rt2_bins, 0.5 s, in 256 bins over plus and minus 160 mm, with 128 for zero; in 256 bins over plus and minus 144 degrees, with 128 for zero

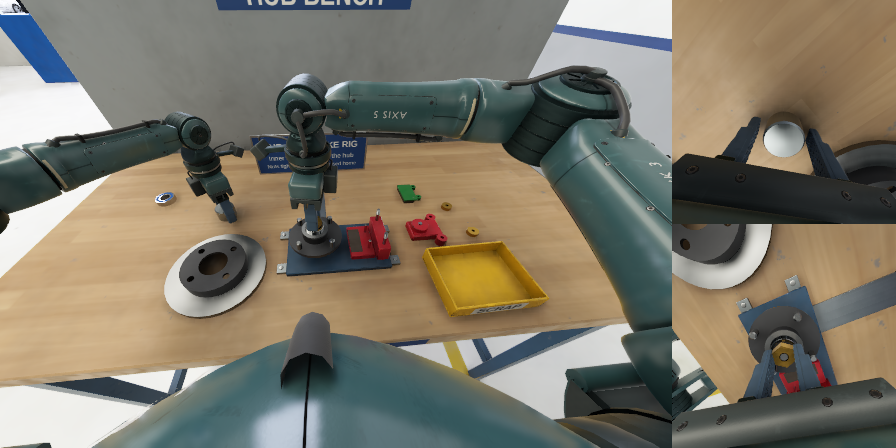R 428 9 101, 0 1 -100, 99 -16 -1, 26. L 564 241 17, 0 0 -100, -81 -59 0, 61. Base. Head -5 46. Camera 110 -7 413, 69 -6 -72, -9 -100 0

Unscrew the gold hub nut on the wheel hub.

0 128 129 129 127 129 179 221 128 128 128 128 128 128 114 128 128 128 128 128
